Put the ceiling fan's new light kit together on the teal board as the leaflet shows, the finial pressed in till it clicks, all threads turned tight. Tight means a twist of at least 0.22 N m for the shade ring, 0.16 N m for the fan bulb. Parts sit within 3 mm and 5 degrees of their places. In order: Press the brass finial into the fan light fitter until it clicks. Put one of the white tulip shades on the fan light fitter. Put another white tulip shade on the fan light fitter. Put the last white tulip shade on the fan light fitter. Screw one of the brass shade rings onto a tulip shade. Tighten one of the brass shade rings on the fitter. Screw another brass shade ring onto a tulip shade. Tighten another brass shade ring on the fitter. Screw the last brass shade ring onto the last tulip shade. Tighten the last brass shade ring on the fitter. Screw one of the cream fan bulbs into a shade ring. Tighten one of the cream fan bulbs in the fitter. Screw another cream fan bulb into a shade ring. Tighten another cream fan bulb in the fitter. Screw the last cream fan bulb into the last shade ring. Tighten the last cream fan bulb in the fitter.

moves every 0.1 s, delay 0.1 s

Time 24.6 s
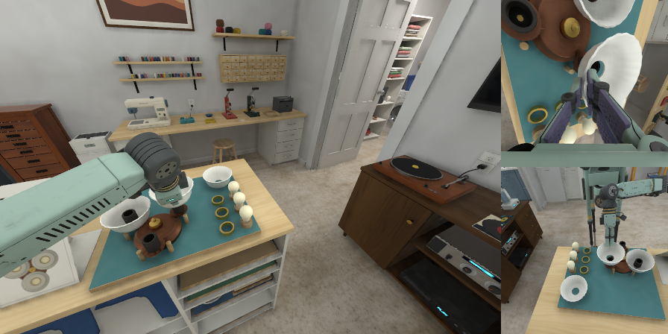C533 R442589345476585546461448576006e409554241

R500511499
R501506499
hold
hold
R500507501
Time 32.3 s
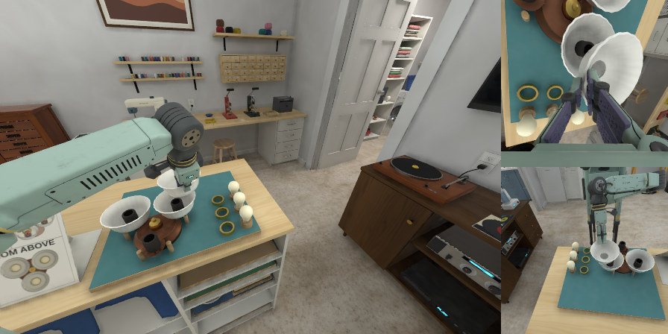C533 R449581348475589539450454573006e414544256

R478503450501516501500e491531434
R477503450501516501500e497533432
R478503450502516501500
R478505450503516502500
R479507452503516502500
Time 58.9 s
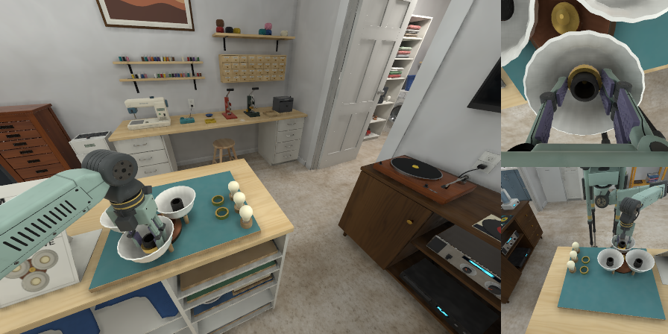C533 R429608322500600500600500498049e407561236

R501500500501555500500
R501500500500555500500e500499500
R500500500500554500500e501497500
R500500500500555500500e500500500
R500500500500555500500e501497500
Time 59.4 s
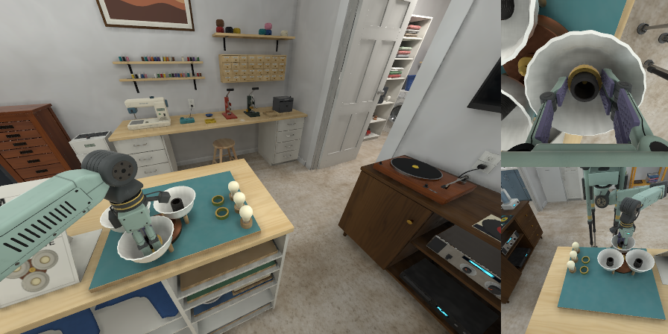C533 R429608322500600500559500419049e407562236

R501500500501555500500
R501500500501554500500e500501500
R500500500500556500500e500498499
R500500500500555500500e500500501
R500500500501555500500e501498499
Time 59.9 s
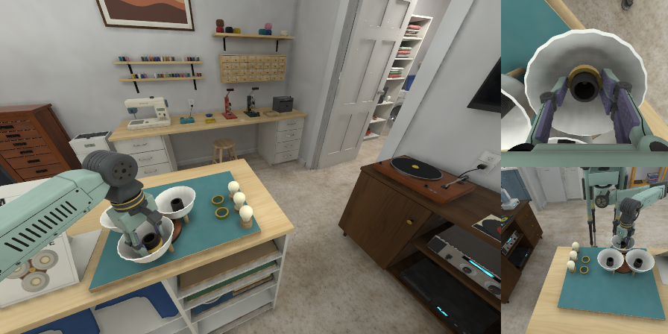C533 R429608322500600500451500413049e407562236

R500500500501555500500
R500500500501556500500
R500500500500552499500
R500500500500532499500
R500500500501511499500
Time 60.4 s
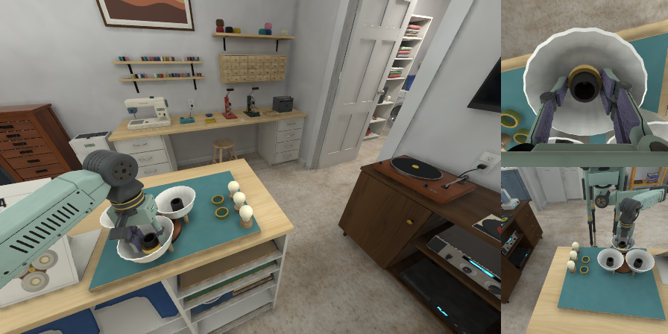C533 R429608322500600499400500490049e406567237

hold
hold
R500500500500500499510
R500500500500500499507
hold
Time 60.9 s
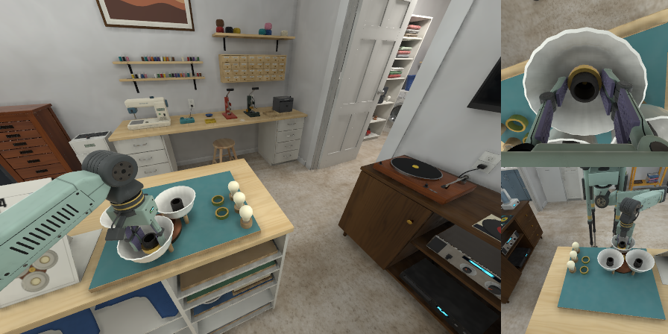C533 R429608322500600500400500495053e406568237

hold
R500500500500496500500e501495499
R500500500500477500500
R500500500500456500500
R500500500499445500500
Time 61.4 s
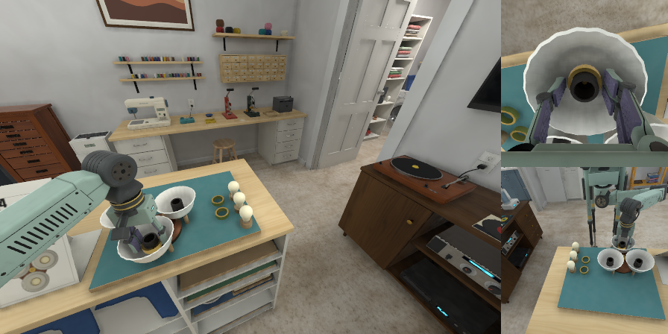C533 R429608322501600500402501481057e406566237

R500500500499445500500
R500500500500445500500
R500499500500445500500e507479494
R500500500500444500500
R500500500500444500500
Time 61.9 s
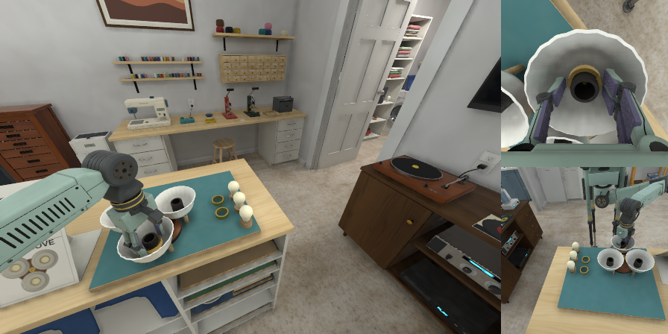C533 R429608323500600500465500406057e409556235

R500500500500443500500e502494498
R500499500500444500500e499501498
R500500500500445500500e498504500
R500500500500445500500e500500500
R500500500500445500500e500501500
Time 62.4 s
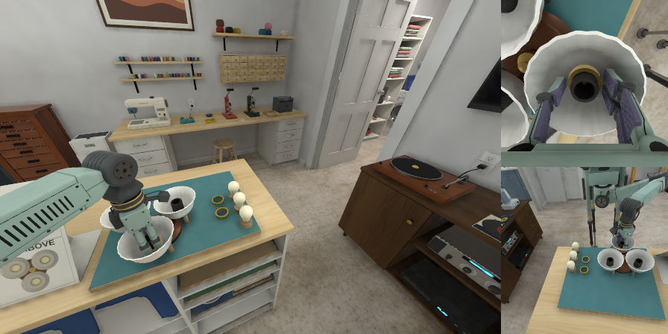C533 R429608322500600500564500423057e410552234

R500500500500444500500e501498500
R500500500500443499500e499503500
R500500500499443499500e499502500
R500500500499445500500e499503501
R500500500499445501500e500499499
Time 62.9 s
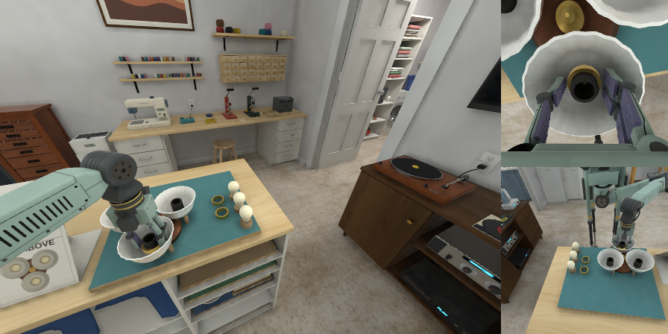C533 R429608323501600500596499527057e410552234

R500500500500444500500e500500500
R500500500500443500500e502495499
R500500500500444500500e500501500
R500500500499448500500e500499500
R500500500500468500500
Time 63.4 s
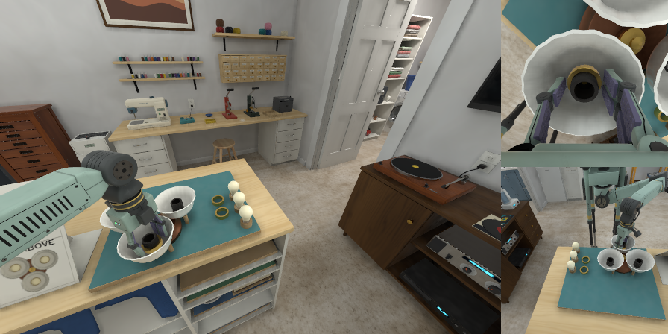C533 R429608323500600500526500597057e410552234

R500500500500489500500
hold
R500500500500500500487
hold
hold
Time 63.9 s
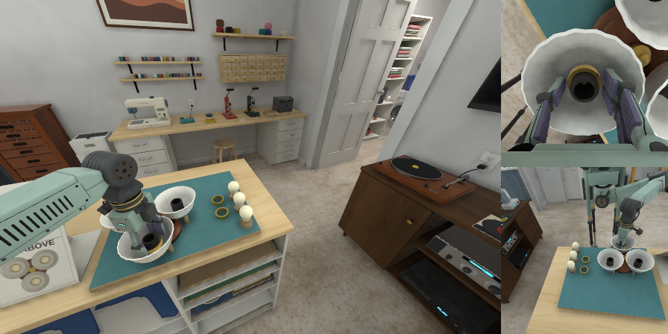C533 R429608322501600500507500600056e411551234

hold
hold
hold
hold
R500500500500500500490
R500500500500504500500
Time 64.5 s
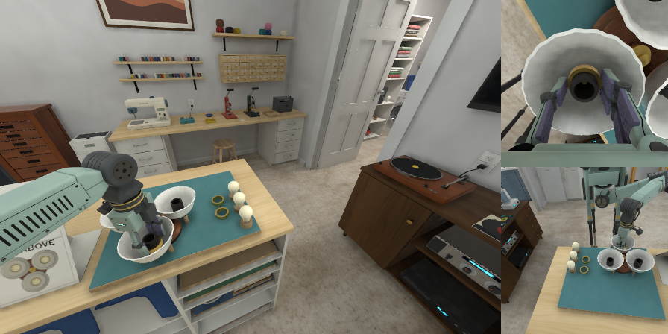C533 R429608322500600500507500600049e411551234

R500500500500523500500
R500500500500543500500
R500500500500553500500
R500500500500555500500
R500500500501555500500
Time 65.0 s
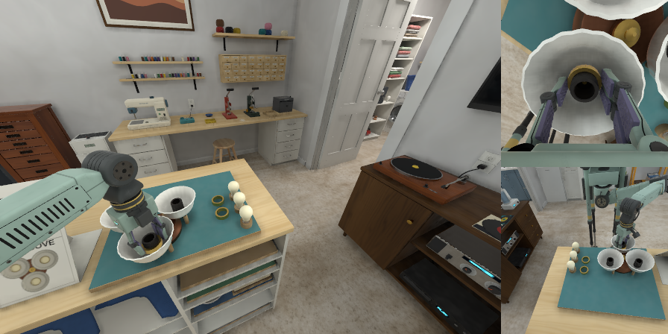C533 R429608322500600500557500582049e409556235

R500500500501555500500
R500500501501555499500e499505501
R500500501500555499500
R500500500501556499500e500501500
R500500500501555499500e500500498
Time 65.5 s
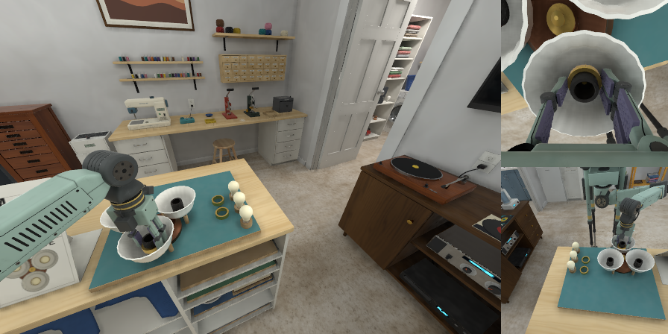C533 R429608322500600499600500493049e407563236

R500500500501554499500e500502500
R500500501500555500500e500499500
R501500501500554500500e499502501
R501500500500555500500e500500500
R501500500501556500500e501498499
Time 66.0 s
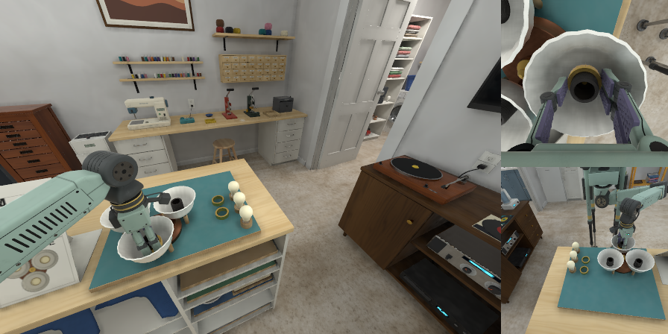C533 R429609322500600500546500411049e407563236

R500500500501555499500e500501499
R501500500501555499500e501497499
R501500500501555500500
R501500500501556500500e500501501
R501500500501555500500e500500499
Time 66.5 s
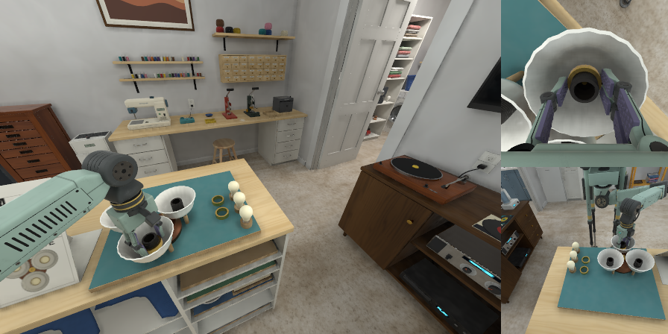C533 R429609322500600499447500415049e407563236

R501500500501554500500
R500500500501552499500
R500500500501533499500
R501500500500514500490
R501500499499505500490
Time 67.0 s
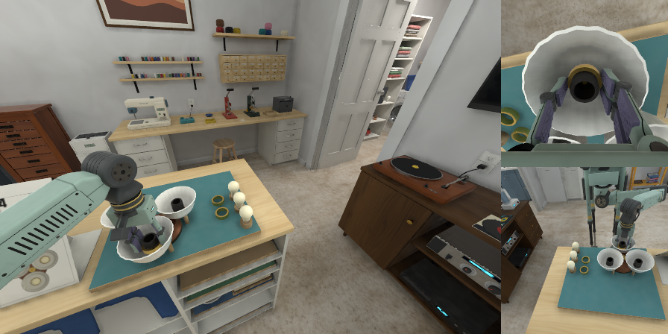C533 R429609323501600500401501485050e406567237

R501500499500503500490
hold
hold
hold
R501500499499502500510
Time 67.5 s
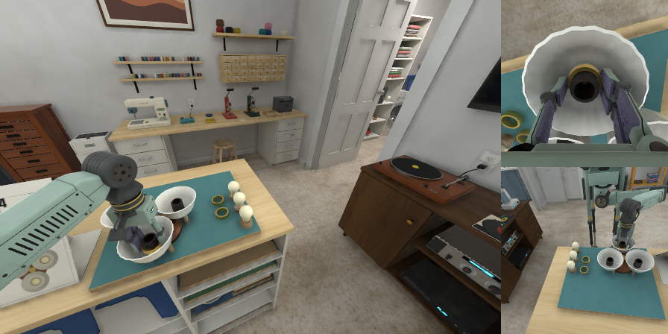C533 R429609323500600501401500488049e406567237

R501500499499502500507
hold
hold
hold
hold
R499485500500495500500
